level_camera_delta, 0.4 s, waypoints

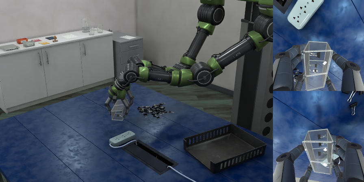R -92 727 1539, -4 98 -19, 98 1 -18, 52, tips 0 -34 145, 12 35 147, -12 35 146. L -110 725 1441, -3 100 1, -98 -3 18, 52, tips 0 33 145, 12 -37 146, -12 -36 147. Camera 817, -1 39 92, 100 2 0

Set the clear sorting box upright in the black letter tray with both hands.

R581468358500478500486t500515497i500488498m500489498 L599468356500479500486t500486497i500512498m500513498
